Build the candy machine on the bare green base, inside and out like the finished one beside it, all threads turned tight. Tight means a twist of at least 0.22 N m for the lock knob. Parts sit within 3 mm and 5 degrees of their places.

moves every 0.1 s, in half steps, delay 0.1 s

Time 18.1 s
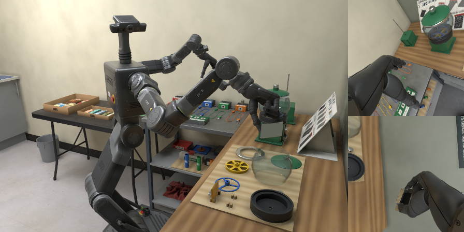C520 R574583453512585449597501525025t514519624i514574625m506545563r490543556l478542551e490590488 L554585666500600500410500457096t515512623i521394624m504394625r487393622l472396602e487576710

B521503573
B522504576
B523504579
B523505581
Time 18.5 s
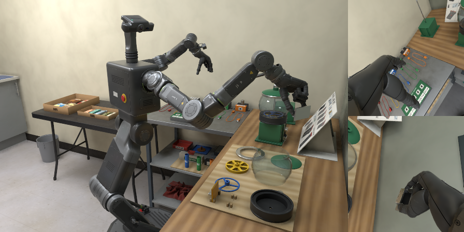C520 R612583491523585452589501545025t514519624i514574625m506545563r490543556l478542551e524590508 L547585695500600500421500439096t515512623i521394624m504394625r487393622l472396602e473576724

B524505584
B524505584
B524505585
B524505586
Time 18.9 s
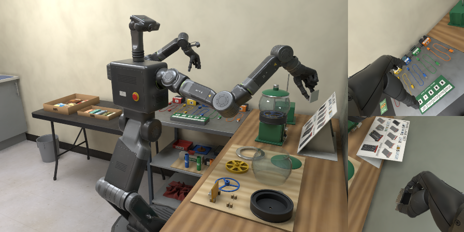C520 R646583544534585459575501566025t514519624i514574625m506545563r490543556l478542551e555590538 L532585726500600500438500421096t515512623i521394624m504394625r487393622l472396602e453576735

B524504584
R496496498 B524504583
B523504581
B523505579
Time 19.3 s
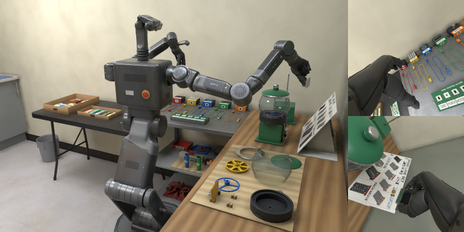C520 R665583605543585469557501582025t514519624i514574625m506545563r490543556l478542551e579590576 L509585752500600500460500408096t515512623i521394624m504394625r487393622l472396602e431576741

B522504577
B521504572
B519503567
B518503563
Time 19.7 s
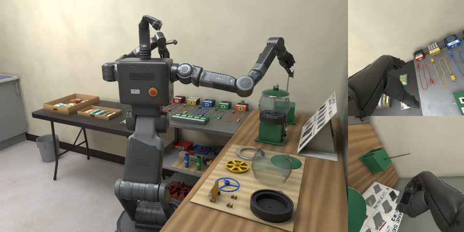C520 R669583662549585480536501593025t514519624i514574625m506545563r490543556l478542551e592590615 L484585771500600500482500402096t515512623i521394624m504394625r487393622l472396602e410576742

B517503558
R498496496502500500500 B515503551
B513502546
B511502540
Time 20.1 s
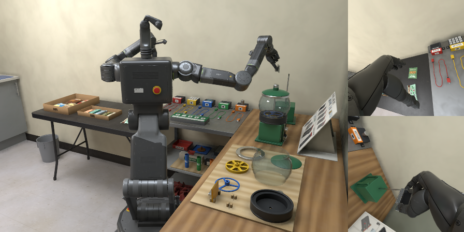C520 R663583706552585489520501598025t514519624i514574625m506545563r490543556l478542551e595590646 L462585780500600500499500400096t515512623i521394624m504394625r487393622l472396602e394576739

B510501533
Rt501528492i505471491 B508501526
B505501520
B503501512
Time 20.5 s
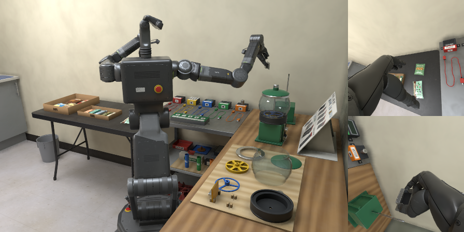C520 R656583731552585494509501600025t514519624i515574625m506545563r490543556l478542551e595590664 L448585784500600500510500400096t515512623i521394624m504394625r487393622l472396602e385576736

hold
hold
hold
hold
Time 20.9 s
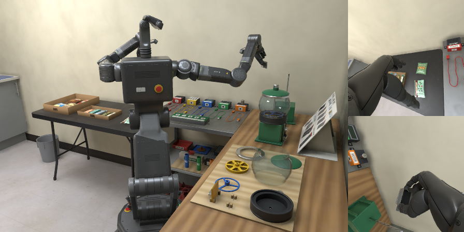C520 R654583736553585496507501600025t512519624i517574625m506545563r490543556l478542551e594590668 L445585784500600500512500401096t515512623i521394624m504394625r487393622l472396602e383575736

hold
Rt505528492i502472491
hold
hold
